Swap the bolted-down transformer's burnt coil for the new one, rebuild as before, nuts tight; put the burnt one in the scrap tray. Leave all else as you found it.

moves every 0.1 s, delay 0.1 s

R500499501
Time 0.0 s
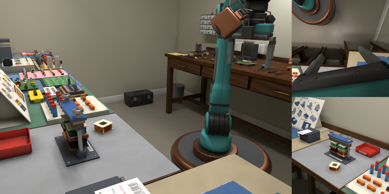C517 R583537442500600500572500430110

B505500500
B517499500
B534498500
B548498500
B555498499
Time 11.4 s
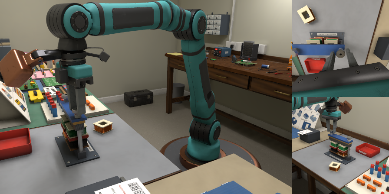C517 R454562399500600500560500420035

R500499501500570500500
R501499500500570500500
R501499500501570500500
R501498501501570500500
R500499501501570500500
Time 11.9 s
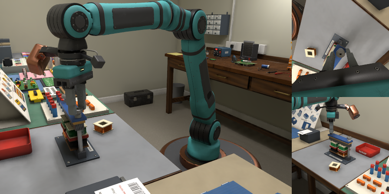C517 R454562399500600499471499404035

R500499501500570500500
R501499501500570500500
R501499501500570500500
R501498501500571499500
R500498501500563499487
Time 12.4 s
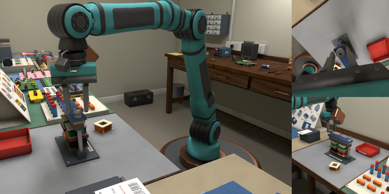C517 R454562399500600500401500487035

R500499501500524499500
R500499501500479500500
R500499501500445500500
R500499501500432500496
R500499501500429500500
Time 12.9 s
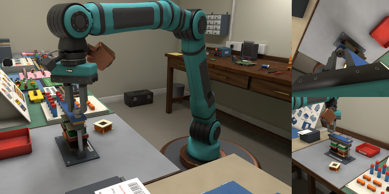C517 R454562399500600500402500518025

R501499501500429500500
R501499501500430500500
R501499501500430500500
R501499501500430500500
R501499501500429500500
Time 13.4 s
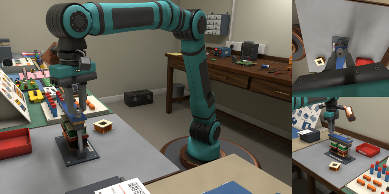C517 R454562399501600500443501418025

R501499501500429500500
R501499502500430500500
R501499502500430500500
R501499502500430500500
R501499502500430500500
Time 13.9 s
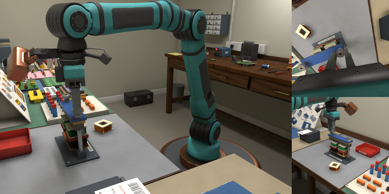C517 R453562399500600501542501409025

R501499502500430500500
R501499502500430500500
R501499502500429500500
R501499502500429500500
R500499502500429499500
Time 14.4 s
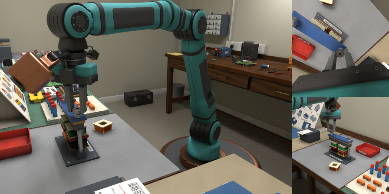C517 R454562399499600500600501491025

R500499502500430499500
R500499502500430500500
R500499502501430500500
R500499502501430500500
R500499502501430500500
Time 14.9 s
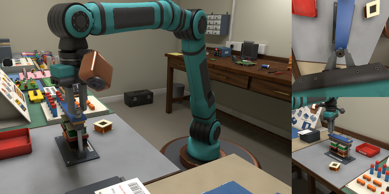C517 R454562399500600500566501575025

R500499502501430500500
R500499502501429500500
R500499502501433500500
R500499502500453500500
R500499501500476500500
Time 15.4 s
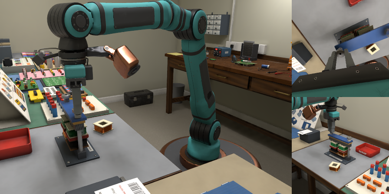C517 R454562399500600499459501591025

hold
hold
hold
R500499501500523500510
R500499501500546500500
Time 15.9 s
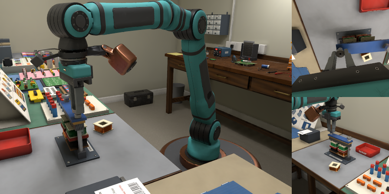C517 R454562399500600499441501581025

R500499501500565500500
R500499501500570500500
R500498501500571500500
R500498501500571500500
R501498501500570500500
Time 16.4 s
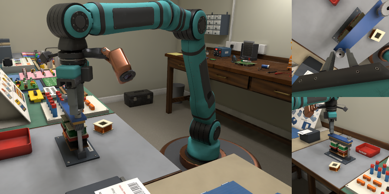C517 R453562399500600500520500598035

R501499501500570500500
R501499501499570501500
R501499501499570501500
R501498501500570501500
R501498501500570500500
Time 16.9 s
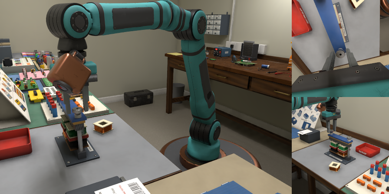C517 R454562399500600500595500532035

R500499501500570500500
R500499501500571501500
R501498501500571501500
R501498501500570501500
R501499501500570500500
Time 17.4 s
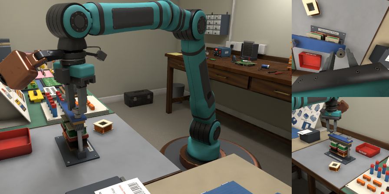C517 R454562399500600501575500434035

R501499501500570500500
R500499500500570500500
R500499500500570500500
R500499501501570500500
R501499501501570500500
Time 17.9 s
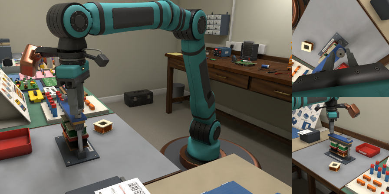C517 R454562399501600500492500400035

R501498501501570500500
R501498500500570500500
R501499501500571500500
R500499501500571500500
R500499501500571499500
